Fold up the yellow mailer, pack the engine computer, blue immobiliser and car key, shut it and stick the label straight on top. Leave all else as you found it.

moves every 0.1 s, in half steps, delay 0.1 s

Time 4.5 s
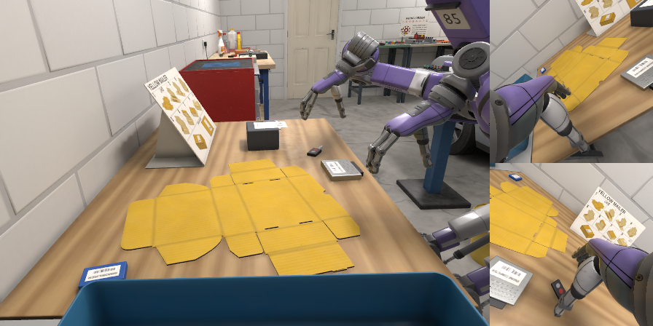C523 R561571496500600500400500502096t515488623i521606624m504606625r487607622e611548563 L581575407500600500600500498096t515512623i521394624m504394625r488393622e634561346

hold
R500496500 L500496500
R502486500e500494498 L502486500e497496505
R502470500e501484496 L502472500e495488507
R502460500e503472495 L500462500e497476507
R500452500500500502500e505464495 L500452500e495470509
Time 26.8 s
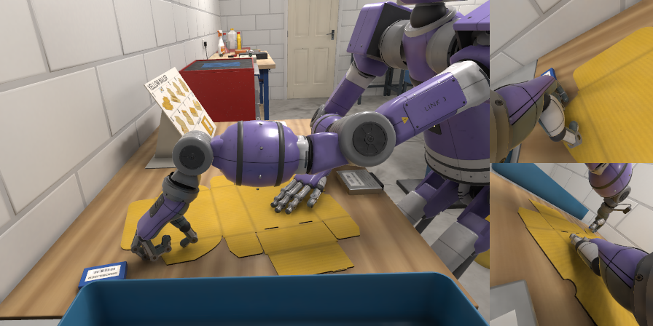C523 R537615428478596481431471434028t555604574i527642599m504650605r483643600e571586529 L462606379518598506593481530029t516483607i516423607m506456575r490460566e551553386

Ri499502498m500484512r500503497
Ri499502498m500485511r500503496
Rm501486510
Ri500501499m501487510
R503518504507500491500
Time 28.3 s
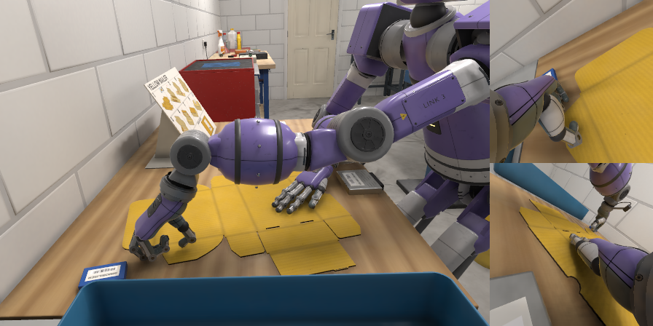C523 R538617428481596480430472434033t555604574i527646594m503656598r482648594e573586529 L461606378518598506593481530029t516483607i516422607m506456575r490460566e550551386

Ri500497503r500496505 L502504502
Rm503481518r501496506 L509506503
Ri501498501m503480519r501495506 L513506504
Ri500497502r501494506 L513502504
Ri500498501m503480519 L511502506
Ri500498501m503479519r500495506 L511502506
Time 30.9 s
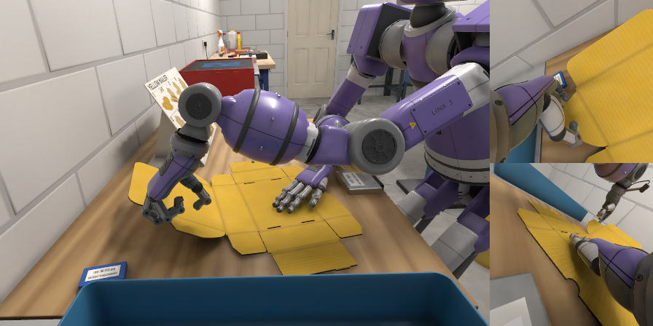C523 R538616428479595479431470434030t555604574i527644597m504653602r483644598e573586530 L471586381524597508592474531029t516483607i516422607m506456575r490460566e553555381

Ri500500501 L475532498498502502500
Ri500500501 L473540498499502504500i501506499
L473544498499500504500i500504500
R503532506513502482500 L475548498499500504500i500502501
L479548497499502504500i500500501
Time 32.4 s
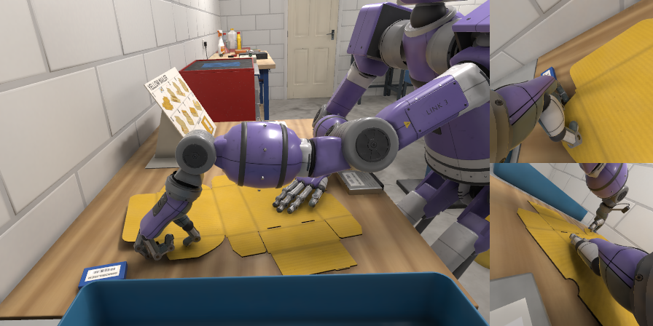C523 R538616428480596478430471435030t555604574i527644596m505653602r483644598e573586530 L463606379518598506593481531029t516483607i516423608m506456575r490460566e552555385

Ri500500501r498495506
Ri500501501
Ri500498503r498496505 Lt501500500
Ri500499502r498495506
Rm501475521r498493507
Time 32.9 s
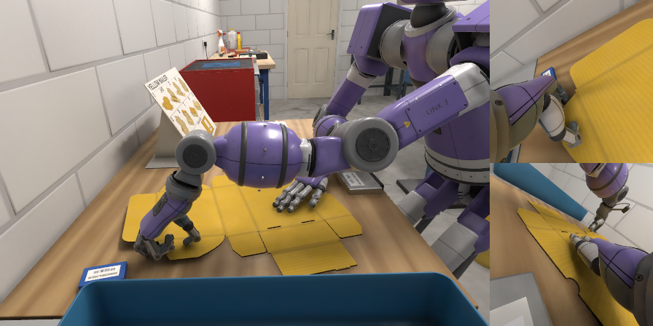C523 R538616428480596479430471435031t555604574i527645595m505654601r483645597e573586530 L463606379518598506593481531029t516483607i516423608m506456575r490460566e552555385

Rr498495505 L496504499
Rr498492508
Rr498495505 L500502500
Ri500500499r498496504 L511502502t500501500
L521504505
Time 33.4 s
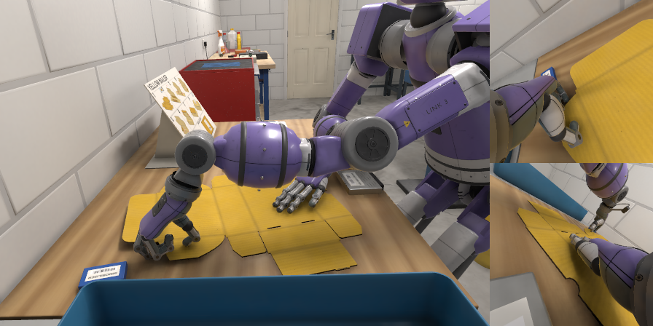C523 R538616428480596479430471435030t555604574i527644596m505654602r482645598e573586530 L463606379518598506593481531029t517483607i516423607m506456575r490460566e552555385

Ri500499500 L523504506t499500500
Rm501474521 L523498506
Ri500500501r498495505 L515482504500502498500
Ri500501499 L511468502501502496500
Ri500500501 L509458503501504496500i500503499
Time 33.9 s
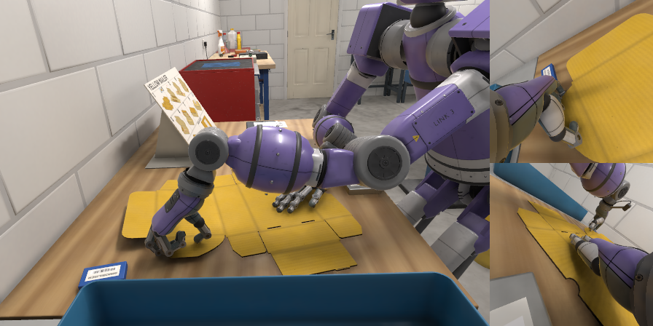C523 R538616428480596478430471435030t555604574i527643596m504654601r482645597e573586530 L469605381518598506593481531031t516484607i516421608m506456575r490460566e557562383

L511452502501504496500m500501499
L512448502501504496500i500504499
L516446501501506496500
L521446503502508498500i500505499e502490475
Ri500501499m501474521 L525444504502510498500e504486465
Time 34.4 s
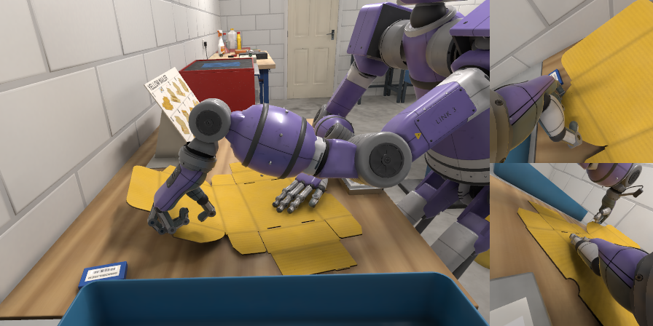C523 R538616428480596478430470435030t555604574i527644596m504654602r482645597e573586530 L472592381521598506594478527030t516484607i516420608m506457574r490460566e556560381

Ri500499500 L529444503501512496500i500505498e505486469
Ri500499500r499496504 L535442504501516496500
Ri500499501 L543442505502524498500i500504498m501500501
L549444504500530500500
L551450504500536500500
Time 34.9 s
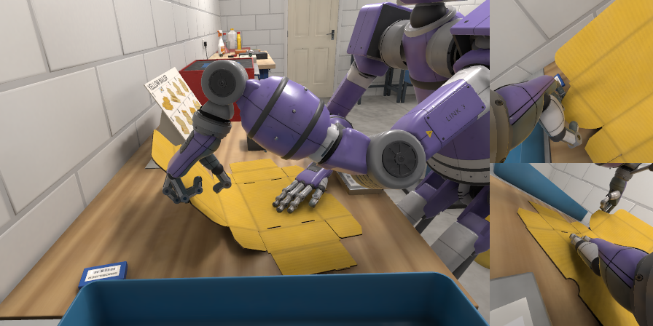C523 R538616428480596478430470435030t555604574i527644596m504654602r482645597e573586530 L482577382524597503596476514029t516484607i516424607m506457574r490460566e558558373

Rr499496505 L549462502500538500500i500502499m499499500
L545470501502538502500i500501499e521494458
L540476499503538504500e527486443
L536480498503538504500e531480440
Rm501473521r499496504 L536484500503540504500i499501500e533478444
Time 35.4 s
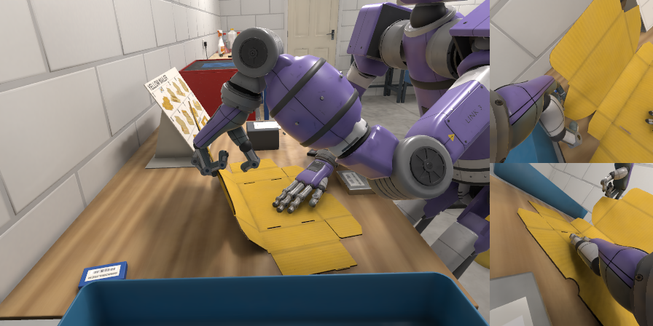C523 R538616428480596478430470435030t555604574i527644597m504654602r482645598e573586530 L495566383521598495596478481029t516484607i516424607m506456574r490460566e564558363

L532488499503538506500e534478448
L532492499505538505500i499500500e533484454
L530494499505538505500e532484458
L528496499505538505500e527490469
L528498499505538505500i500501500e523498480
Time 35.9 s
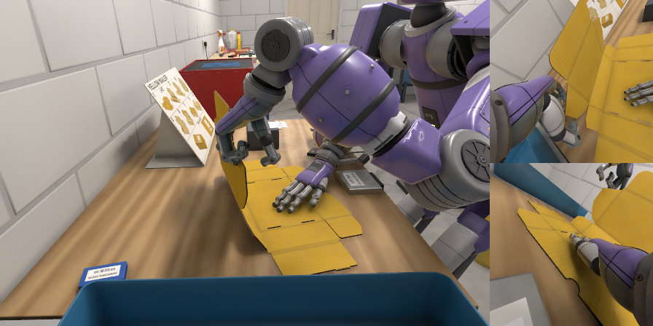C523 R538616428480596478430470435030t555604574i527644597m504653602r482645598e573586530 L503563383514599491586483451029t516484607i516423607m506456574r490460566e572553350

Rm501474521 L528500499507538503500
L528500499507538503500
L524504500505538503500
L523508502507538503500
L517516503509536503500i500502500
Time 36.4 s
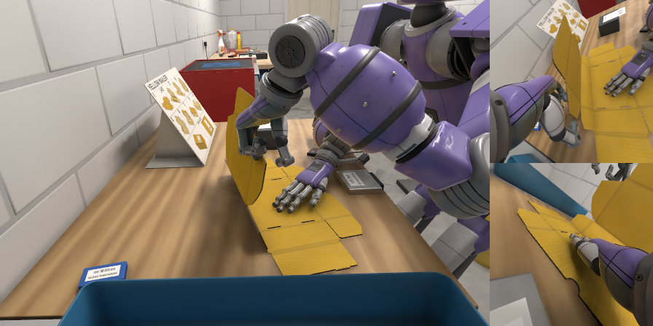C523 R538616428480596478430470435030t555604574i527644597m504653602r482645598e573586530 L511562383506599492561490422030t516484607i516422607m506456574r490460566e577553346

L507530503508536501500
L499544506508538501500
Ri499499500 L491552510510536500500
L488558514508532501500i499499501
L487562520503528504500
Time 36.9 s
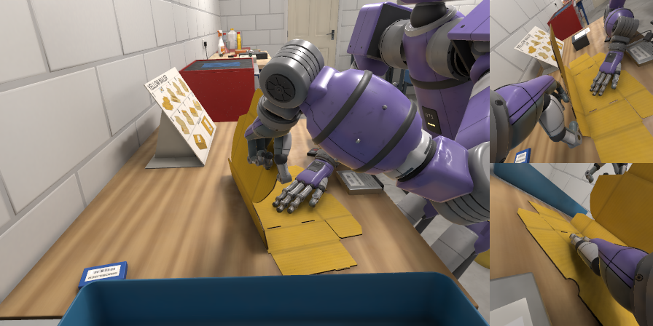C523 R538616428480596478430471435030t555604574i527643597m504653602r482645597e573586530 L513570385503600499532498405029t516484607i516424607m506456574r490460566e578557348

Ri500498502 L490566526499522506500
L494564527498516511500
L502560526496512513500i499498500
L516552524497506517500
L527540518498502514500
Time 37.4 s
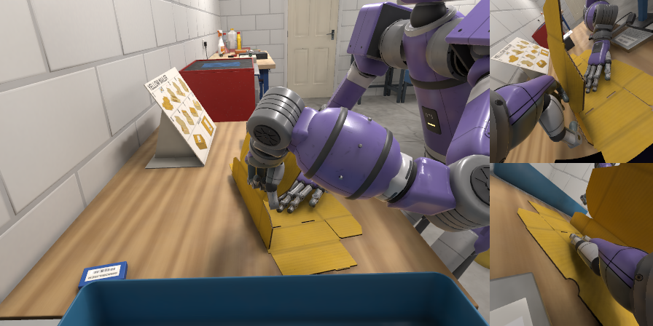C523 R538616428480596478430470435030t555604574i526643597m504653602r482645598e573586530 L511586391496600499514500401029t516484607i516424608m506456574r490460566e579564352

L530528509498500512500
Ri500499502 L523518504499500508500
L511510502
hold
Ri501500501
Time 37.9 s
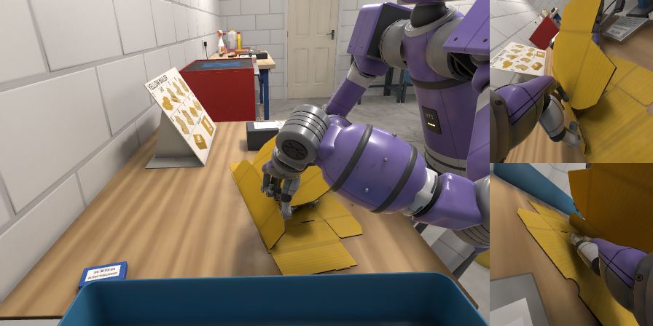C523 R538616428480596478430471435030t555604574i526643597m504653602r482645597e573586530 L517592394486599498513500401029t516484607i516423607m506456574r490460566e589569350

hold
Ri501500500 L493496495500500498500
L479478483502498489500
L465460471505496481500
Ri500499501r499497503 L465452461511492478500
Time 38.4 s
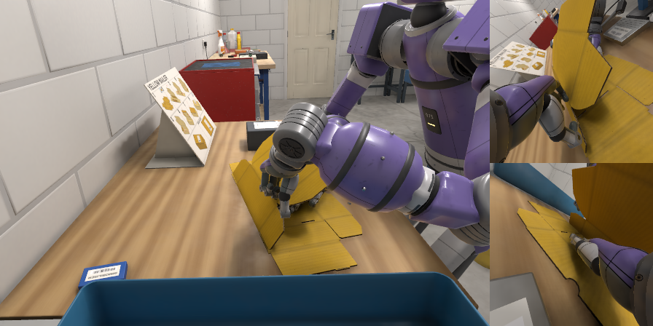C523 R538616428480596478430470435030t555604574i527643597m504653602r482645597e573586530 L517591394487599499513500401030t516484607i516422608m506456574r490460566e586567350

L472452452513488482500
Ri500501499 L475458447516486487500
L476464441517486491500
Ri500501498 L485476434513486496500i500501500
L494484428506486501500
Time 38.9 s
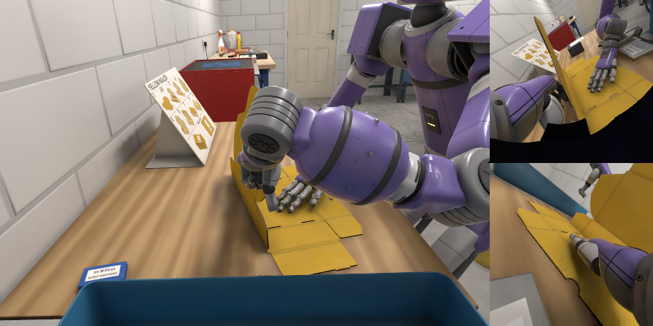C523 R538616428480596478430471435030t555604574i527644597m504654602r482645597e573586530 L509578381503599511524510403030t516484607i516422608m506456574r490460566e577559350

Ri500500499 L503492422501488506500
R503526506i500500498r499497504 L515498431497488509500
R503512506i500500497 L539510465490486514500
R505496505513500484500i500501496 L558516505485486517500
R507484507512498486500i500501497r499498502 L569518523481488517500
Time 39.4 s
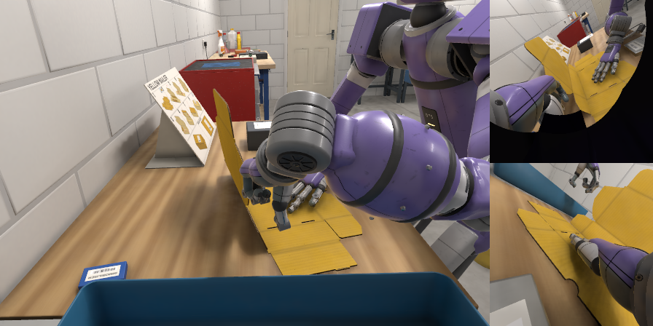C523 R538616428481596479430472435030t555604574i527644597m504653603r482644598e573586529 L512576365496599512535513407030t516484607i516422608m506456574r490460566e586558343

R507482507i500499501 L561514524485490517500
R505492505i500498504m500482513r501502497 L537508516491496510500
R502502502
Ri500500501m500489507r501502498
Ri500501499m500493505r500501499
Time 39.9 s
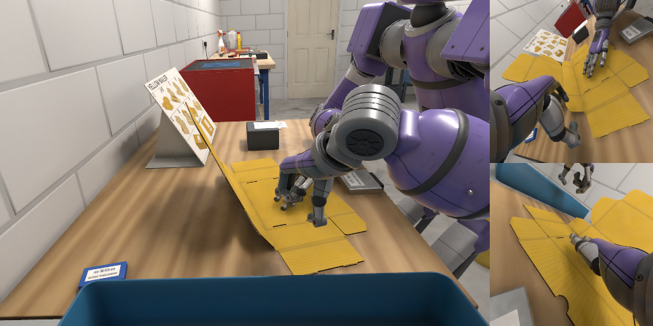C523 R539611429485597482429477433023t555604574i527642598m505641614r482644599e570585528 L523579369484599500540507409029t516484607i516423608m506456574r490460566e604561338

Rm500492505 L500502500
Rm500497503
Rm499498502 L500502500
Rm499499501 L502500502
Rm499499501
Rm499500500
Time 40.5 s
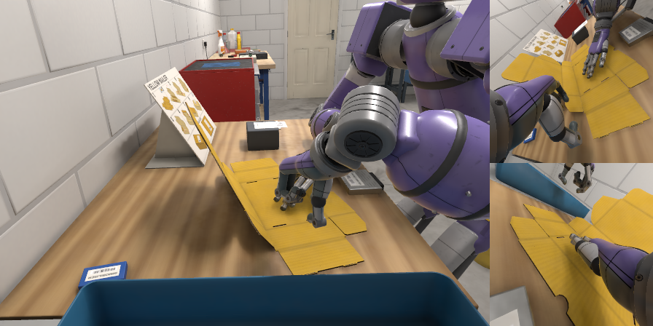C523 R540611429485597483429477433025t555604574i527643597m505643612r482645598e570585528 L523579369485599500540507409029t516484607i516423608m506456574r490460566e604561338

R500506500503500495500m499501499
Rm500502498
Rm500502498
R498502500
Rm500502498
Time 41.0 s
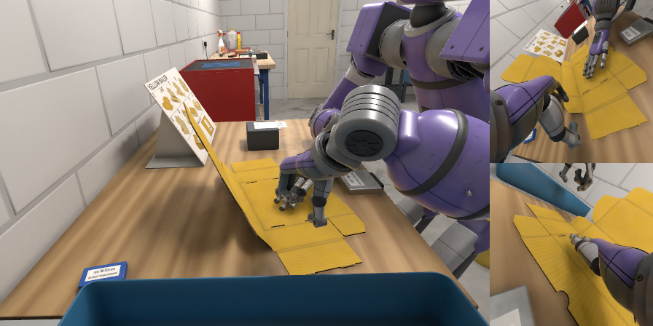C523 R540612429487598484429479433027t555604574i527643597m504648608r482645598e569585528 L524579369485599500540507409029t516484607i516423608m506456574r490460566e604561338

R498492500m500501500e507502495 L498492500e502490498
R498478500500500500500m500501499e533500488 L498476500500500502500e503472495
R498460498m500502497e550492484 L500458498e504456497
R498446498500500502500m500503496e555482479 L500446498e502448500
R500442500m500504495e549476478 L500444500e500446500
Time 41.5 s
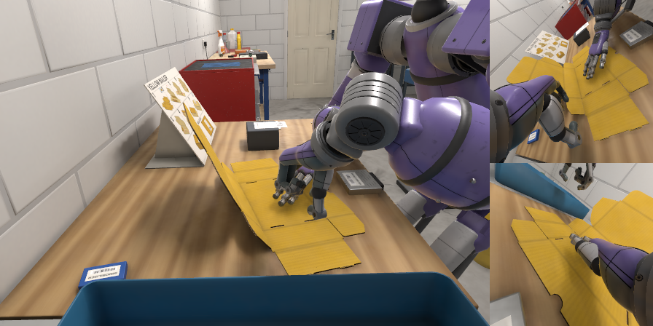C523 R539607429487598484429479433028t555604574i527643597m504649608r482645598e575584526 L523574369484599501540507409029t516484607i516422608m506456574r490460566e604556337

R500448500m500504495e541472481 L500448502500500500500e500448500
R500458500e538468484 L500458502e503452504
R502468500e540466487 L500470500e505456505
R504480499500500498500e545468488 L500482500500500498500e507462507
R504496501e539486489 L500496500
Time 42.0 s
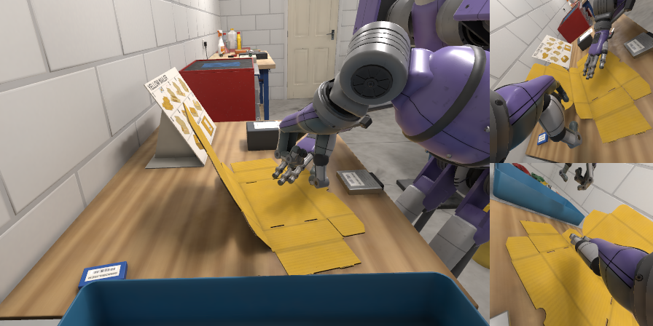C523 R539594429486598484429479433028t555604574i527643597m504650607r482645598e586577521 L523561369484599501540507409029t516484607i516422608m506456574r490460566e605543338

Re521500492 L502506500
hold
hold
hold
Rt501500500i500499501
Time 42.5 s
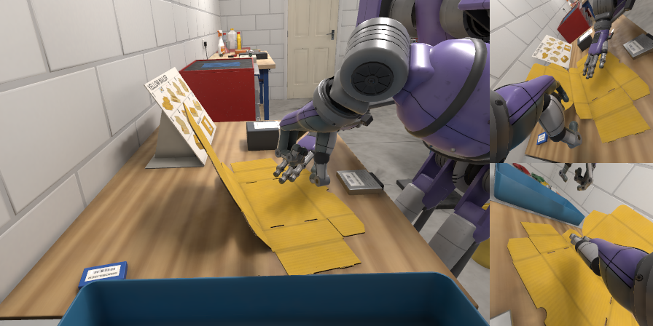C523 R540594429487598484429480433028t555604574i527643597m504650607r482645598e591575520 L524561369484599500540507409029t516484607i516422608m506456574r490460566e605540339

Rt514488507i497494507m500493505r500497504
R500500500t523462524i493482517m499445519r501469520
Rt508433540i490471522m500406495r505420514
Rt470414542i492470518m502413459r507405473
Rt444426526m503456453r506435451
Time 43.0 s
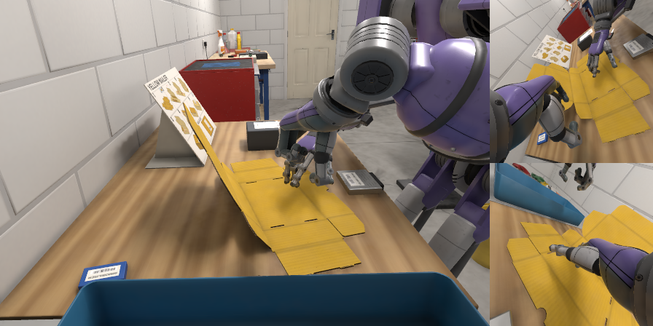C523 R540594429487598484429480433026t574552608i518620617m503567616r486581618e591575520 L524561369484599500540507409029t516484607i516423608m506456574r490460566e605540339

Rt452456508r503479461
Rt471476497
Rt489489497m500500494r500500494
Rr500501495
hold
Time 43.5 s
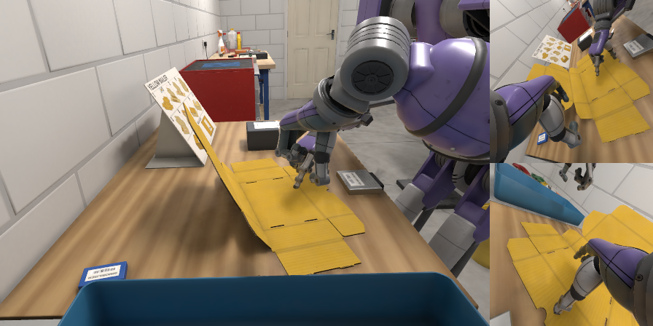C523 R540594429487598484429480433070t516490624i515606623m506543577r490540569e591575520 L524561369484599500540507409029t516484607i516423608m506456574r490460566e605540338

R502500500502502500500t499509501i499488502r500500499 L496506515500500498500t499504505i499496505
R508502501502508498500t499515501i499483500 L492518548499498492500t499509511i499490513
R514506500502514498500t500514499i500483495 L487528577498498488500t500512515i500489516
R516506501502518498500t500511493i501486486 L485534590498500488500t498516512i500486511
R518506501504518497500t500511486i501489485 L484534588498500488500t503512506i500492504
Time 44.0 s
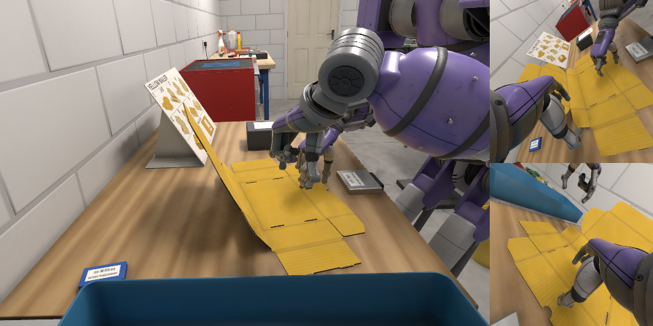C523 R541595429487598486424481438046t515504623i515586621m506544574r490540566e593576518 L522565380490600499541503409048t515495621i515409624m506456574r490460566e601543341

R518506499504518497500t501510485i500497492 L486534587498500488500t501505501i500495500
R516506499504518497500t500505491i500498496 L484536586498500488500t500502500
R514504502502516498500t499502498i500499499 L481542578499504492500
R516506501502516498500t500508499i501492497m501500498r500500498 L476550573501508494500
R518506499504518497500t500501500i500499500m501500500r500500499e517504483 L473558567504512497500
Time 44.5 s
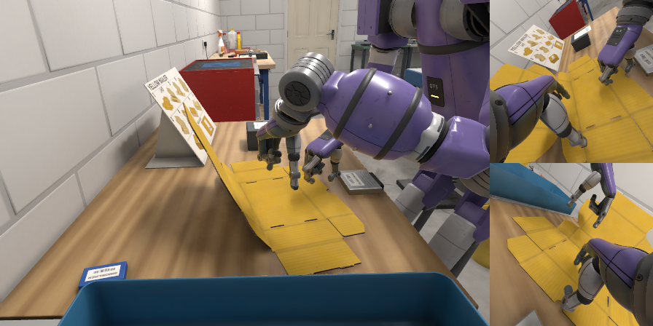C523 R545596430488599490415484449031t516515609i516578608m506544574r490540566e601578512 L518574400500600497540498408061t515504624i515402625m506456574r490460566e590549352

R518506499504518497500t501500498i500502500m500500501e510502486 L470564562504516499500
R514504502504518497500r500500501e506502489 L469566556502516502500
R516506501502516498500t500499499e510502486 L472570549503514504500
R516506499502516498500e515502483 L482578537502510502500
R516506499504516497500 L492574524500506502500
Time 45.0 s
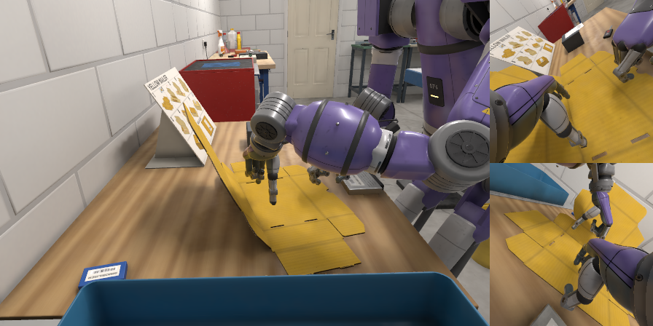C523 R550598430489599494407488464029t516517607i516577608m506544574r490540566e605579508 L510594417501600500527500404061t515505624i515402625m506456574r490460566e581554366

R514506500502516500500 L497550509500502502500
R512510500500512502500 L500534500
R510514500501508504500 L500522500
R506518501499506508500 L502520502
R502520500498502511500 L506526499
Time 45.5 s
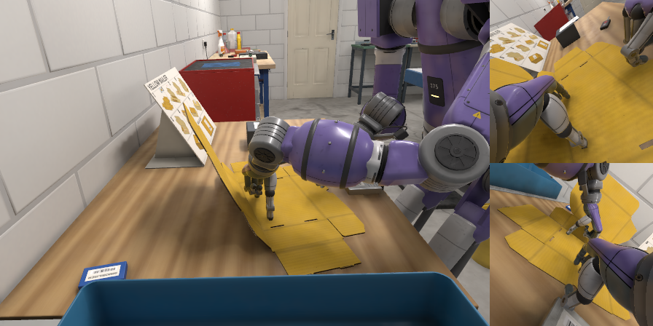C523 R554600430487599497404487474029t516517607i516577608m506544574r490540566e610579505 L509603419500600500525500403062t515506624i515402625m506456574r490460566e581557370

R500518500497500509500 L506530499t500498500
R498510500 Lt500497501
R496510501500500502500 Lt501496501i501498500
R496510501 L506530497t501495501
Rt501499500 Li501497500
R496506501 Lt501495501
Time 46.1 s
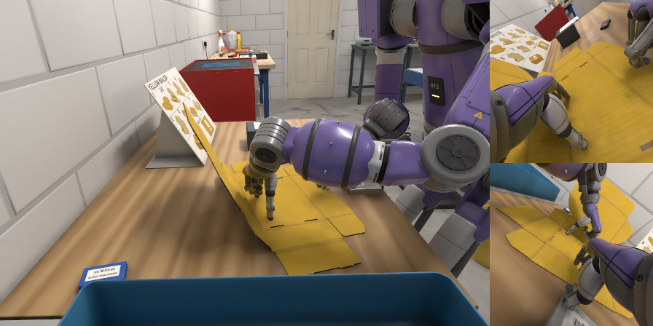C523 R554602430482598495405482475029t515517607i516577608m506544574r490540566e612578507 L510603419499600501525501403063t515507624i514403626m506456574r490460566e581557370

R496492501t502498500 Lt501494501i502497499
R495482497
R497482482 Li502496499
R499490470t499500500 Lt501493501
R502500463500502500500
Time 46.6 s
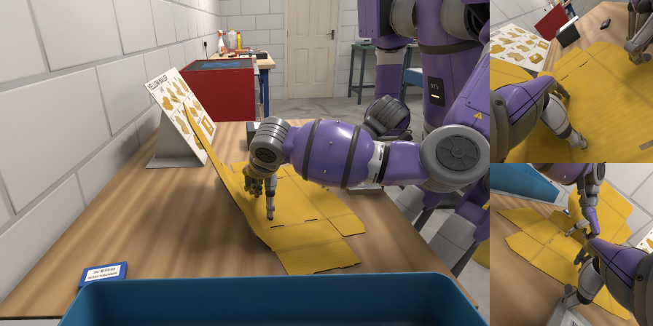C523 R554600430482598495405481475030t517516607i516577608m506544574r490540566e612579505 L510603419499600500526501403063t515507624i515402625m506456574r490460566e581557370

R503510467e495502472
R501522480 Lt501493502
R497524492
Lt501492502
R498506498
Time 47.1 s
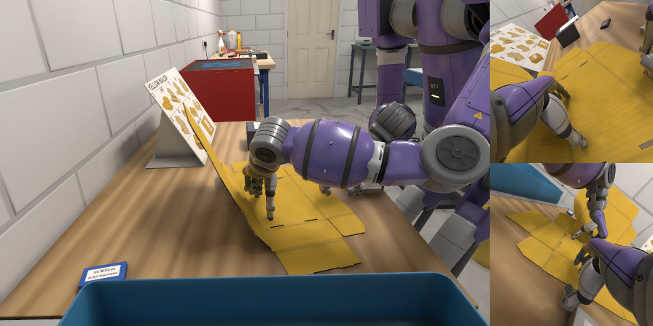C523 R555603422482598496405481476030t516516607i516577608m506544574r490540566e612579500 L510603419499600500526500403062t515506624i515402625m506456574r490460566e581557370

hold
hold
hold
R496500501 Lt501491501i501499500
R494500499
hold
